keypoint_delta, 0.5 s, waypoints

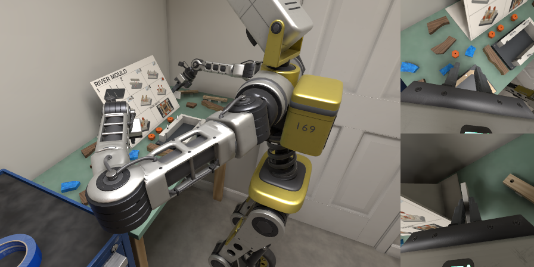R -139 551 1247, -66 75 3, 41 33 85, 11. L -237 467 650, -16 81 56, 96 0 28, 35. Base. Camera 614, 1 55 83, 100 -2 0

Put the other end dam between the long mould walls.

R601473438512512524503501507 L501499501499501500499500500 B500500500
